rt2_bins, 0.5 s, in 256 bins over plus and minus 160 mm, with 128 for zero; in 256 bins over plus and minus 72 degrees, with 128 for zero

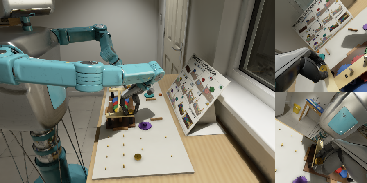R 487 -133 94, 0 -1 -100, -96 29 -1, 23, tips 15 24 124, 24 60 126, 7 63 126. L 487 137 94, 0 1 -100, -100 -6 0, 20, tips 16 -29 124, 24 -63 126, 6 -65 125. Base. Camera 480 -863 564, 5 89 -45, 100 -6 -1

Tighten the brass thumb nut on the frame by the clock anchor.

0 128 128 128 129 128 46 246 129 139 125 127 123 126 127 123 125 127 128 127 127 128 46 244 128 124 127 128 129 127 128 130 127 128 128 128
